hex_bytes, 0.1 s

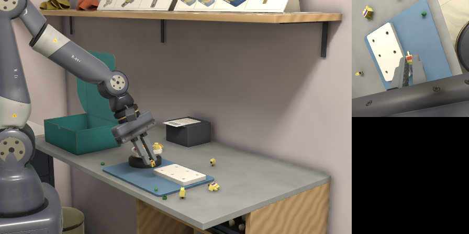R -72 412 1320, 43 90 -8, -78 33 -53, 10. Camera 480, 0 22 98, 100 0 0

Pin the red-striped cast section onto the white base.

7FA7EC7F282B7528ABEE2
